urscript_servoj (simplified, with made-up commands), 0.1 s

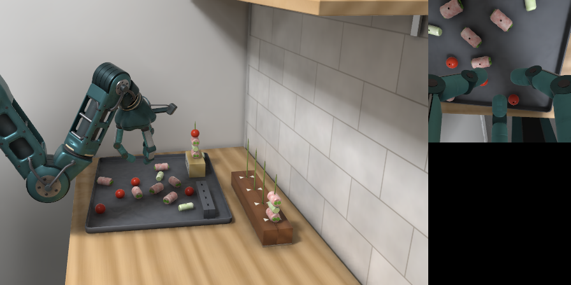R joints -5 18 134 38 -111 156, 433 109 148, 10 12 -99, -55 -82 -15, 31, tips 0 -25 151, 20 12 151, -20 12 151. Torso joints 692. Base. Camera 355 -980 587, 22 91 -35, 97 -24 1
servoj([-0.0843, 0.3082, 2.3428, 0.6672, -1.9327, 2.7155])
rq_move(201)
set_thumb([0.000, -0.025, 0.151])
set_index([0.020, 0.012, 0.151])
set_middle([-0.020, 0.012, 0.151])
set_torso([0.692])
set_base([0.000, 0.000, 0.0000])

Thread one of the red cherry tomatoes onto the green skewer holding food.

servoj([-0.2112, 0.1403, 2.3531, 0.6022, -1.7997, 2.6614])
rq_move(193)
set_thumb([0.000, -0.027, 0.153])
set_index([0.023, 0.013, 0.152])
set_middle([-0.023, 0.013, 0.152])
